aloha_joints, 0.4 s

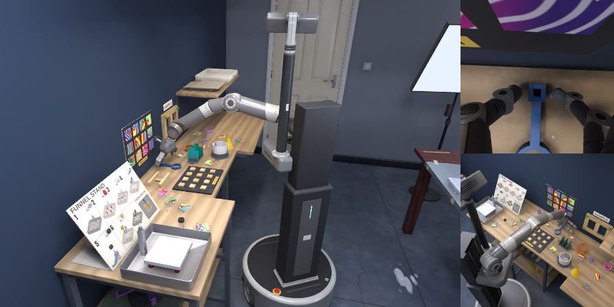R joints -53 73 12 52 -25 34 86, 510 731 32, 23 40 -89, 87 -49 0, 46, tips 0 -36 176, 30 125 157, 0 33 178, -30 126 156. Torso joints 815. Base. Camera -1352 805 951, 87 -26 -43, -28 -96 1
[-0.923, 1.266, 0.202, 0.900, -0.435, 0.592, 1.508, 0.30, 0.000, -0.036, 0.176, 0.030, 0.125, 0.157, 0.000, 0.033, 0.178, -0.030, 0.126, 0.156, 0.815, 0.000, 0.000, 0.000]

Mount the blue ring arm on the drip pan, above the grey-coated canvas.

[-0.922, 1.279, 0.203, 0.898, -0.430, 0.572, 1.513, 0.30, 0.000, -0.036, 0.175, 0.030, 0.125, 0.157, 0.000, 0.034, 0.178, -0.030, 0.125, 0.157, 0.815, 0.000, 0.000, 0.000]
